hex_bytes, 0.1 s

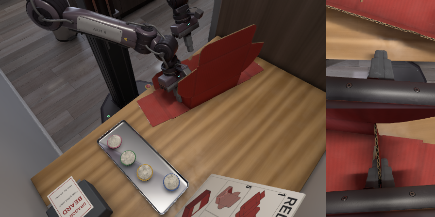R 40 627 459, 23 94 -27, -75 -1 -67, 2. L 93 587 691, 27 92 -30, -75 0 -66, 0. Base. Camera 1448, -3 84 55, 100 4 0

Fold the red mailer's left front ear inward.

800800800800800800FFF7F86F48327F87CC7FCFFE800800800
